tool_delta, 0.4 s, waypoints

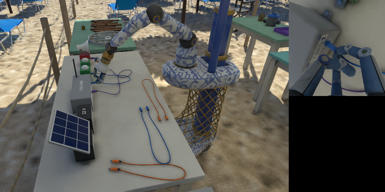R -308 685 1221, -44 89 -9, 87 45 17, 14, tips 0 28 103, 8 3 138, -7 3 138. Base. Camera 735, 0 54 84, 100 -1 0

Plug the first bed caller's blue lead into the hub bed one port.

R499487505501501500489t500500499i486495490m513495492
